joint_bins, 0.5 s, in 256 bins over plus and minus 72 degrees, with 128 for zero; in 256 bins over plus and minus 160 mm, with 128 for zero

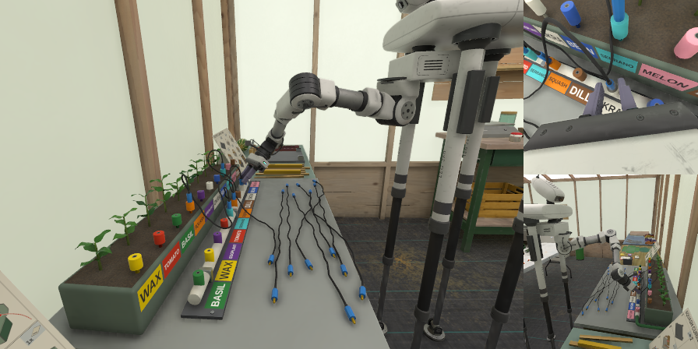R joints -28 104 120 109 -51 -81 -127, 805 -61 84, 60 40 -69, 56 -83 0, 26. Torso joints 682. Base. Camera 630 975 413, 9 -96 -28, -100 -8 -2

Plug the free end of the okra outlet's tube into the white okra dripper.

110 136 107 145 115 133 151 70 129 128 128 128
